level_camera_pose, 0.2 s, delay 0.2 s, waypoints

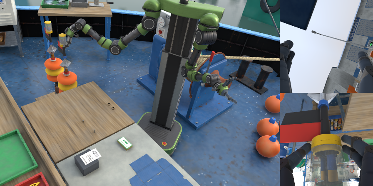R -553 1026 1855, -47 79 -39, 63 -1 -78, 60, tips 0 -39 145, 12 38 147, -12 38 147. L 687 880 1194, 25 -59 -77, 18 81 -56, 126, tips 0 75 145, 12 -74 147, -12 -74 147. Base. Camera 2178, 6 63 78, 100 -10 0
R362756714453579461563499422060t500500500i500500500m500500500 L672720548525441423518581444126t500500500i500500500m500500500 B500500500

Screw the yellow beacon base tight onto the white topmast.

R361756715483578440597501474051t500505500i500496500m500495500 L672720548524442422517582445126
